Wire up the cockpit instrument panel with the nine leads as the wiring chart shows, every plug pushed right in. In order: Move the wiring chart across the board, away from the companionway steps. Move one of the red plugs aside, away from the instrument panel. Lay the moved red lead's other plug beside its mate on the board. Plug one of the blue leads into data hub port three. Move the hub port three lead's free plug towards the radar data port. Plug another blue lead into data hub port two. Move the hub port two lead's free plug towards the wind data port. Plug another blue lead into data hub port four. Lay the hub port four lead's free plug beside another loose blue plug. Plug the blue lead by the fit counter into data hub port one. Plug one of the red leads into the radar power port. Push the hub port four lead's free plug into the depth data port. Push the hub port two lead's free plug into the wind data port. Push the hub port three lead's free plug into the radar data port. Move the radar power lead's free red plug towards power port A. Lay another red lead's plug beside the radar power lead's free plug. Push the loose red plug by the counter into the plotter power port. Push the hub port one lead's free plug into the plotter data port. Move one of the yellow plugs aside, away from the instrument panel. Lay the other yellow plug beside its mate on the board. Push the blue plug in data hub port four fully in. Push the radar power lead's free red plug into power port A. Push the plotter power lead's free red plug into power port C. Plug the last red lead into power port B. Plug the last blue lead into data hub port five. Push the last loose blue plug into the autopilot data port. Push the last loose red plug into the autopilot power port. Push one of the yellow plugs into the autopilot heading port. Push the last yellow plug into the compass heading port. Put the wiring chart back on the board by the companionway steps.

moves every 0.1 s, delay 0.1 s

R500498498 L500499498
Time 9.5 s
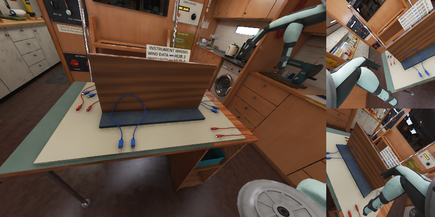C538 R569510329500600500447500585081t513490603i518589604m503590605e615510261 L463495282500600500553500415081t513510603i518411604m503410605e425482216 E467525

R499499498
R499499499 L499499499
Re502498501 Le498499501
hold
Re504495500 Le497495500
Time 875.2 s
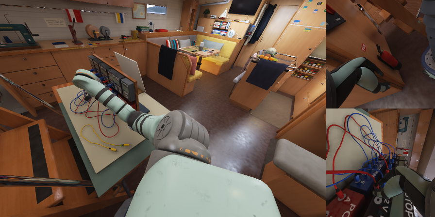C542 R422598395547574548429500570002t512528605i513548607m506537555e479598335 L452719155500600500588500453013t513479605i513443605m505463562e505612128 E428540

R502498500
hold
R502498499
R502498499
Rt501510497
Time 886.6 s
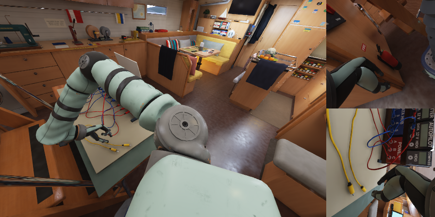C542 R443625326564576486523499597010t513523604i513556605m506536562e454537332 L452720155500600500589500453013t513479605i513443605m505463562e505613128 E428540

R504520496
R502512499500501501500
R501505500
Re502505504
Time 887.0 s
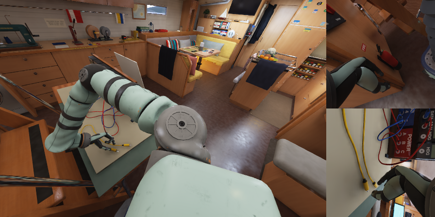C542 R445635323563575481529500596010t513523604i513556605m506536562e452544330 L452720155500600500588500453013t513479605i513443605m505463562e505613128 E428540

hold
hold
hold
R501500500
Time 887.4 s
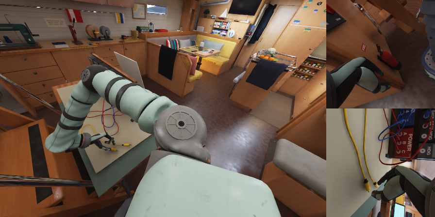C542 R445635323563576481529499596010t513523604i513556605m506536562e453545331 L452719155500600500589500453013t513479605i513443605m505463562e505612128 E428540

R501504500501500500500
R501509500502500499500
R501513500503500499500
R500515500503500499500
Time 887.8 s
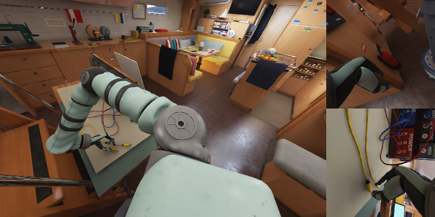C542 R445638323563575482529498596010t513523604i513556605m506536562e452547330 L452719155500600500588500453013t513479605i513443605m505463562e505612128 E428540

R500512500502500500500
R501507500
R502503500
hold
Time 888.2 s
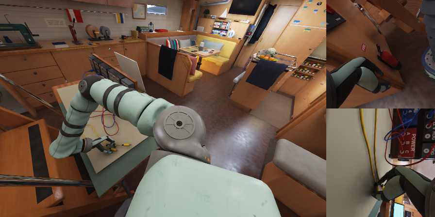C542 R445643323564575484529495595010t511524604i513556605m506536562e450552328 L452719155500600500588500453013t513479605i513443605m505463562e505612128 E428540

Rt503499500
Rt502504500i500496500
hold
Ri500495500
Rt502504500i500495500
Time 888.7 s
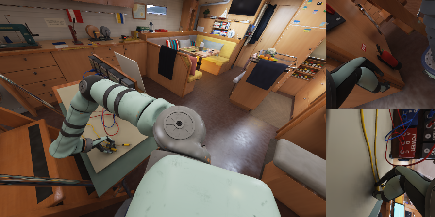C542 R444643323564576484530495595008t511525604i513553605m506536562e450552328 L452719156500600500588500453013t513479605i513443605m505463562e505612128 E428540

Rt502505500i501495500
Ri501494500
Rt502506500i501493500
Rt502506500i501492499
Rt502504499i501494498
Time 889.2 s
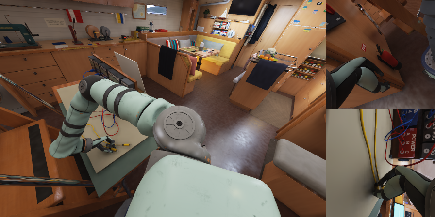C542 R444643323564576485529495595004t511527605i513550607m506536562e450552328 L452719156500600500588500453013t513479605i513443605m505463562e505612128 E428540

Rt503508497i502490496m500500499
Rt503511496i503486494m500500497
hold
Rt502511497i502485495m500500497
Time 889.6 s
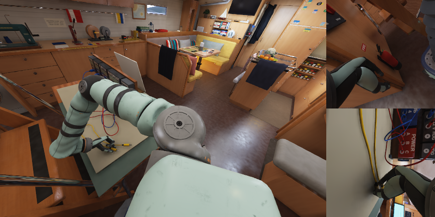C542 R444643323564575485529494595002t511529604i513550606m506537561e450552328 L452719156500600500588500453013t513479605i513443605m505463562e505612128 E428540

Rm500500497
hold
hold
Rm500500497
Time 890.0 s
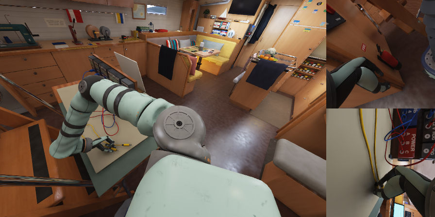C542 R444643324564575485529494595001t511529604i513549606m506537557e450552328 L452719156500600500588500453013t513479605i513443605m505463562e505612128 E428540

hold
hold
R502499499t502511496i503485494m500500498
R502495499i503484494m500501498
R501486501499498500500t502512496
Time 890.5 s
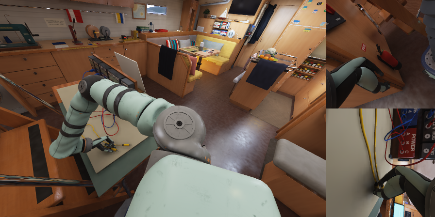C542 R445643323564575485529494595001t511529604i513549606m506537554e450552328 L452719155500600500588500453013t513479605i513443605m505463562e505612128 E428540

R499478504499495500500t502509497i502490496
R497471508499492500500t502508498i501491497
R496466511498490499500t502510497i501490497
R495463513498488499500t502512496i501489496
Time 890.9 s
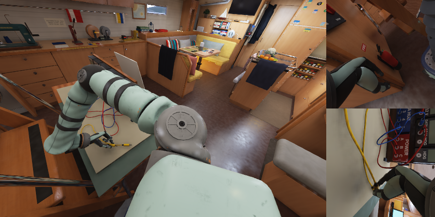C542 R444633326565575489520496598003t511527605i514548606m506538553e452544330 L452719155500600500588500453013t513479605i513443605m505463562e505612128 E428540

R494463514498486499500t502513496i502488495
R493464517498485499500t502514496i502486495e514476510
R492466519499484499500e516481512
R491470522499483500500
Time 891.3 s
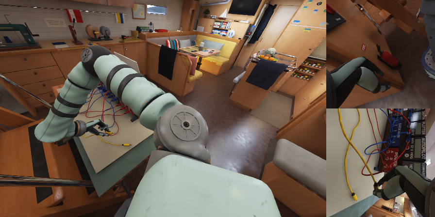C542 R440617333567575501499499600002t511528604i514548606m506538553e457532334 L452719155500600500589500453013t513478605i513443605m505463562e505612128 E428540

R489473526500482500500
R488476528500481500500
R488478530500480500500
R489479531501481500500
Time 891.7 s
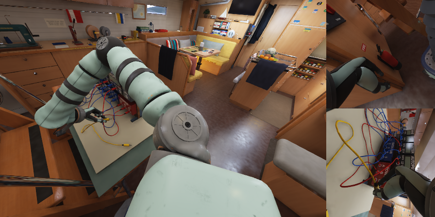C542 R435606345564575519471501596002t511528605i513548606m506538553e465527340 L452720155500600500588500453013t513479605i513443605m505463562e505613128 E428540

R490480531501482500500
R491484531500483500500
R493489532500485501500
R495494533500487501500
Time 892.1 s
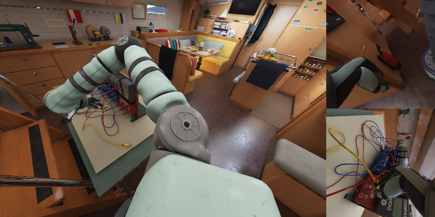C542 R430599358558574534449501586002t511528605i513548606m506538553e476527348 L452720155500600500588500453013t513479605i513443605m505463562e505613128 E428540

R497498533500489501500
R498500533500490501500
R499500532500491501500
R502500528500493501500
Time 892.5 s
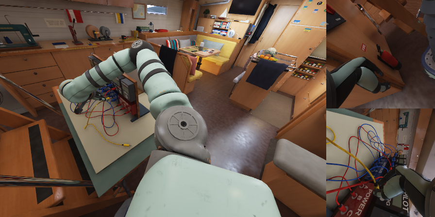C542 R427598375550575544434501575002t511528605i513548606m506538553e485530354 L452720155500600500588500453013t513479605i513443605m505463562e504613128 E428540

R505500523500495501500
R507499517500497501500t502512497i502488496
R509499511t502508498i501492497
R508499507t502507498i501493498m500500501
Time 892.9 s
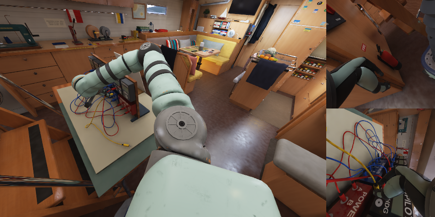C542 R429598384546575547429500570002t511528605i513548606m506538553e492532356 L452719155500600500588500453013t513479605i513443605m505463562e504613128 E428540

R505498504
Rm500500502
Rt501507498
hold
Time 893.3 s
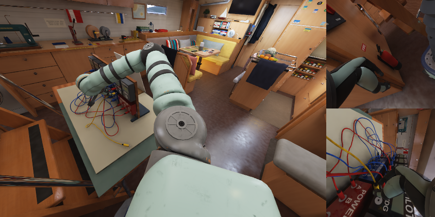C542 R431598386546575547429500570003t512528605i513549606m506538554e494532357 L452719155500600500588500453013t513479605i513443605m505463562e504613128 E428540

hold
hold
R503498501499500501500t501509497i502491496
R505498503499499502500t501510497i502490496m500500499
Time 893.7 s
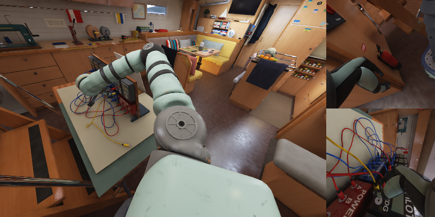C542 R431598386546576547429500570003t512528605i513548606m506538555e494532357 L452720155500600500588500453013t513479605i513443605m505463562e504613128 E428540

R506498505498499502500
R508497506498499502500i501491497
R508498506498500502500
R506498505
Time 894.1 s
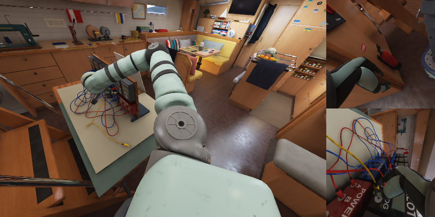C542 R433598388543578545428500569003t511528604i514548606m506538554e499532358 L452719155500600500588500453013t513478605i513443605m505463562e504613128 E428540

R505498504
R505498503
R504499502
R503499502m500500499
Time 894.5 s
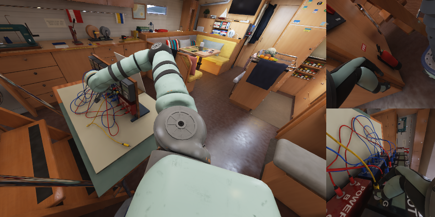C542 R435598390543579544428500570003t512528605i513548606m506538554e501532359 L452720155500600500588500453013t513479605i513443605m505463562e504613128 E428540

Rt501511497i502490497
Rt501513496i502488496
R502499501t500514495i502486495
Rt500516495i502484494
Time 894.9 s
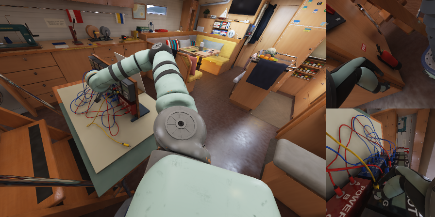C542 R436598391543579544428500570002t512528605i514548606m506538553e502532359 L452720155500600500588500453013t513479605i513443605m505463562e504613128 E428540

Rt501517494i503483493
Rt501519493i504481492
Rt501522491i504477489
R502498500t503533483i507467480
R503498500t504537478i508464475
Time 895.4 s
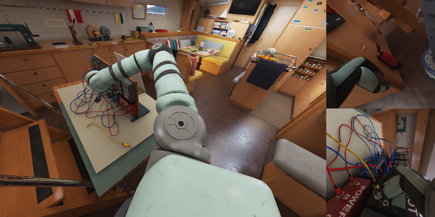C542 R436598391543579544428500570002t512529604i514548606m506538553e502532359 L452720155500600500588500453013t513479605i513443605m505463562e504613128 E428540

Rt505537478i508464475
R503498501
R504499503
R506499504
